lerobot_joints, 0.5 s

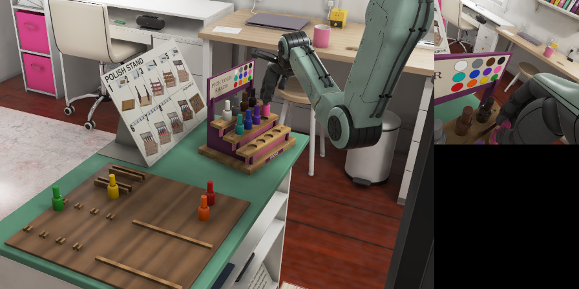R joints 76 8 102 -8 -69 30, 222 -563 164, 20 -9 -97, -21 -98 5, 5, tips 19 44 149, 31 68 150, 8 70 150, -13 51 68. Torso joints 706. Base. Camera 480 900 803, -6 -87 -48, -100 6 2
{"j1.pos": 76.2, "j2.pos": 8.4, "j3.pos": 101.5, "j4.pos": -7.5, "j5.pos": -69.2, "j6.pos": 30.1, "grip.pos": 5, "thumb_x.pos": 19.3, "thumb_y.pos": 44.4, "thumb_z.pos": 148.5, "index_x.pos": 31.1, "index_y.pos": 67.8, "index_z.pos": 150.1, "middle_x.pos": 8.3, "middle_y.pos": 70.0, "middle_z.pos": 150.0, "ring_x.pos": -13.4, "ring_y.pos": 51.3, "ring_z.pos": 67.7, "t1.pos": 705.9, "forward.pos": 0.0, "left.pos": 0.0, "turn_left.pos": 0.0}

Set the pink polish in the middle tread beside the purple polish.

{"j1.pos": 76.0, "j2.pos": 8.2, "j3.pos": 101.1, "j4.pos": -7.8, "j5.pos": -68.4, "j6.pos": 30.6, "grip.pos": 0, "thumb_x.pos": 20.5, "thumb_y.pos": 56.3, "thumb_z.pos": 144.9, "index_x.pos": 29.2, "index_y.pos": 61.2, "index_z.pos": 147.9, "middle_x.pos": 7.3, "middle_y.pos": 62.0, "middle_z.pos": 146.0, "ring_x.pos": -13.4, "ring_y.pos": 50.5, "ring_z.pos": 67.3, "t1.pos": 705.9, "forward.pos": 0.0, "left.pos": 0.1, "turn_left.pos": 0.0}
